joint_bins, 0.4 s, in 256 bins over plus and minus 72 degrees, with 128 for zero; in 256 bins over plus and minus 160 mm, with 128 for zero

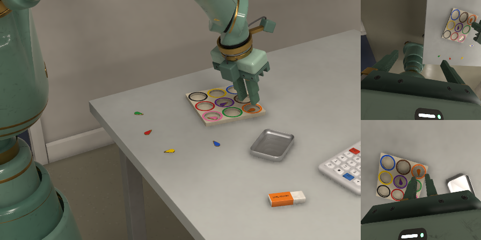R joints -62 143 39 98 102 -42 40, 548 -245 49, 27 10 -96, 47 -88 5, 22. L joints 123 12 -99 99 -97 101 -128, 412 -2 256, 0 0 -100, 0 -100 0, 110. Torso joints 325. Camera 91 -1241 654, 25 82 -52, 95 -31 -3

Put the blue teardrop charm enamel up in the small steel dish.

133 114 127 138 139 110 64 51 128 128 128 128 128 128 128 255 128
